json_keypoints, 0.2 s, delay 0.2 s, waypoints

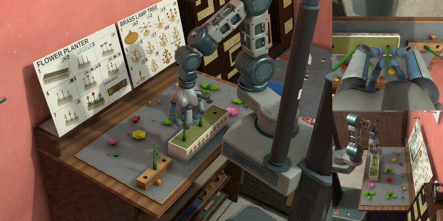R 308 212 158, 0 -1 -100, 54 84 -1, 26, tips 0 -23 158, 22 0 157, 0 22 158, -23 0 158. Camera -588 1130 1089, 61 -56 -57, -67 -74 1
{"arm": {"points": [308.1, 213.1, 278.4, 295.7, 192.5, 158.6, 320.8, 231.2, 158.2], "thumb": [0.0, -22.7, 157.5], "index": [22.3, 0.0, 157.4], "middle": [0.0, 22.4, 157.9], "ring": [-22.8, 0.0, 157.5]}}

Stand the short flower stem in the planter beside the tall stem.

{"arm": {"points": [308.0, 212.0, 307.5, 295.2, 192.1, 187.5, 321.5, 232.2, 187.6], "thumb": [0.0, -23.1, 157.6], "index": [23.0, 0.0, 157.4], "middle": [0.0, 23.4, 157.9]}}
